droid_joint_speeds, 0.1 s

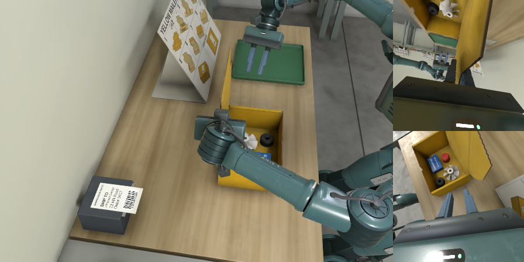R joints 98 51 -89 100 -65 62 -30, 498 -120 170, 15 61 -78, 97 -25 -1, 25. L joints 95 47 -88 70 -32 73 108, 562 162 220, 2 -87 -49, 100 2 1, 12. Torso joints 293. Base. Camera 504 871 909, 12 -69 -72, -99 -17 0

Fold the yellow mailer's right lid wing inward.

[-0.96, -0.03, 0.73, -0.96, 1.23, -0.39, -1.69, 1.00, 0.00, -0.02, -0.01, 0.01, -0.01, -0.03, 0.02, 1.00, 0.003, 0.000, 0.000, 0.00]
